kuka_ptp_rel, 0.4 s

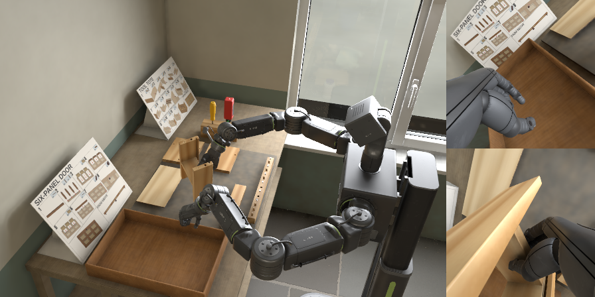R joints 88 33 -91 69 -76 50 -44, 690 -81 993, 38 89 -25, 11 -31 -94, 9, tips 13 29 104, 19 51 105, 6 51 105, -9 36 47, -18 35 42. L joints 90 46 -88 95 61 -69 53, 617 202 983, -1 1 -100, -100 0 1, 14, tips 13 -21 104, 13 -58 106, 5 -36 63, -9 -34 56, -18 -33 50. Torso joints 688. Base. Camera 202 1259 2134, 22 -78 -58, -96 -28 2

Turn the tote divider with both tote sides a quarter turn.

R: PTP_REL {A1 -6.91, A2 -1.36, A3 8.94, A4 -8.88, A5 13.82, A6 6.93, A7 -14.55}
R: GRIP(0.0)
L: GRIP(13.5)
